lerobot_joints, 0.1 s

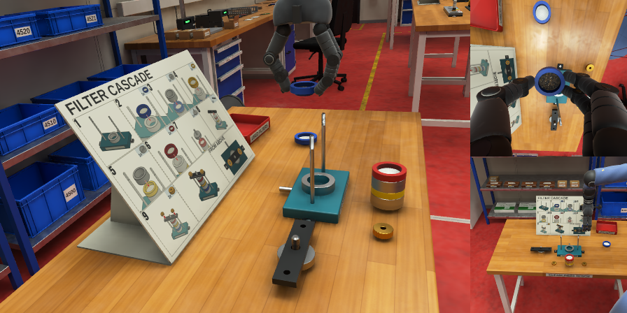R joints 122 33 -121 101 -72 23 5, 789 -205 1042, 0 0 -100, -86 50 0, 49, tips 0 -36 177, 15 36 178, -15 35 178. Torso joints 657. Base. Camera 1040 574 1254, -11 -90 -41, -98 16 -9
{"j1.pos": 121.5, "j2.pos": 32.8, "j3.pos": -121.5, "j4.pos": 100.8, "j5.pos": -72.1, "j6.pos": 22.9, "j7.pos": 4.5, "grip.pos": 32, "thumb_x.pos": 0.0, "thumb_y.pos": -36.4, "thumb_z.pos": 176.6, "index_x.pos": 15.2, "index_y.pos": 35.6, "index_z.pos": 178.1, "middle_x.pos": -15.2, "middle_y.pos": 35.3, "middle_z.pos": 178.3, "t1.pos": 657.4, "forward.pos": 0.0, "left.pos": 0.0, "turn_left.pos": 0.0}

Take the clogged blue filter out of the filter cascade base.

{"j1.pos": 120.8, "j2.pos": 33.9, "j3.pos": -122.6, "j4.pos": 101.3, "j5.pos": -71.4, "j6.pos": 21.7, "j7.pos": 3.9, "grip.pos": 23, "thumb_x.pos": 0.0, "thumb_y.pos": -26.2, "thumb_z.pos": 174.6, "index_x.pos": 15.2, "index_y.pos": 26.8, "index_z.pos": 176.1, "middle_x.pos": -15.2, "middle_y.pos": 27.6, "middle_z.pos": 177.0, "t1.pos": 657.0, "forward.pos": 0.1, "left.pos": 0.0, "turn_left.pos": 0.0}
